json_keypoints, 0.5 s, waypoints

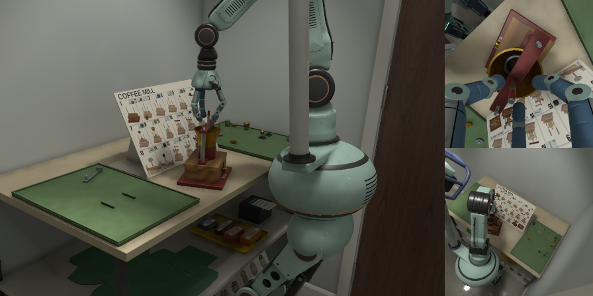R 266 159 216, -3 -1 -100, 92 39 -3, 40, tips 0 -29 147, 24 14 147, -24 14 147. Base. Camera -533 1267 563, 52 -79 -32, -82 -56 6
{"arm": {"points": [269.5, 159.6, 335.9, 238.1, 146.8, 217.0, 293.0, 170.3, 215.0], "thumb": [0.0, -28.6, 147.1], "index": [23.6, 14.1, 146.8], "middle": [-23.8, 13.6, 146.6]}, "base": [0.0, 0.0, 0.000]}

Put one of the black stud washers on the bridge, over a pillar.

{"arm": {"points": [269.4, 159.4, 376.9, 237.7, 146.4, 258.1, 292.9, 170.1, 255.9], "index": [23.6, 14.3, 146.9], "middle": [-24.1, 14.1, 146.4]}, "base": [-0.1, 0.3, 0.000]}
